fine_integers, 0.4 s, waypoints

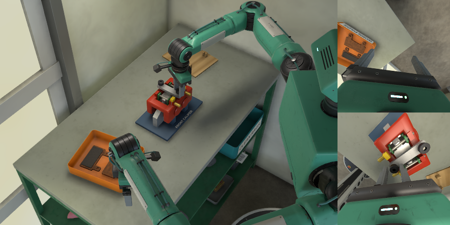R 471 -421 172, 1 -1 -100, 43 -90 1, 33. L 653 46 202, 0 0 -100, 0 100 0, 110. Base. Camera 545 810 1415, -2 -67 -74, -100 3 0
47124,-42140,17212,30568,6929,108,3327,65285,4569,20202,17,-31400,-25,11000,0,0,0

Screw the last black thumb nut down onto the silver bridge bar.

47165,-42155,17201,30516,7240,102,27,65310,4547,20183,18,-31390,-12,11000,-8,-8,-4
